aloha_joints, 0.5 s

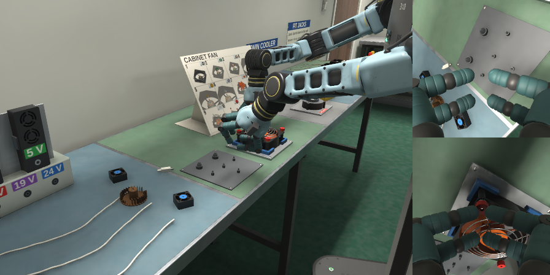R joints 58 20 -72 81 65 -84 -130, 493 -40 53, -1 13 -99, -100 -9 0, 6, tips 19 -10 110, 19 12 110, -19 9 109, -19 -9 109. L joints 71 69 -94 111 -120 35 -124, 531 234 101, 53 -31 -79, -84 -13 -52, 14, tips 19 15 108, 19 -15 109, -19 -15 109, -19 15 109. Torso joints 781. Base. Camera 428 1044 462, 19 -90 -39, -98 -21 0
[1.237, 1.209, -1.647, 1.934, -2.089, 0.617, -2.170, 0.12, 0.019, 0.015, 0.108, 0.019, -0.015, 0.109, -0.019, -0.015, 0.109, -0.019, 0.015, 0.109, 1.013, 0.357, -1.260, 1.406, 1.130, -1.466, -2.272, 0.05, 0.019, -0.010, 0.110, 0.019, 0.012, 0.110, -0.019, 0.009, 0.109, -0.019, -0.009, 0.109, 0.781, 0.000, 0.000, 0.000]

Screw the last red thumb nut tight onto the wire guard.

[1.237, 1.209, -1.647, 1.934, -2.089, 0.617, -2.169, 0.12, 0.019, 0.015, 0.109, 0.019, -0.015, 0.110, -0.019, -0.015, 0.109, -0.019, 0.015, 0.109, 0.961, 0.355, -1.202, 1.436, 1.004, -1.475, -1.659, 0.00, 0.019, 0.000, 0.102, 0.019, -0.003, 0.098, -0.019, -0.006, 0.098, -0.019, 0.005, 0.098, 0.781, 0.000, 0.000, 0.000]
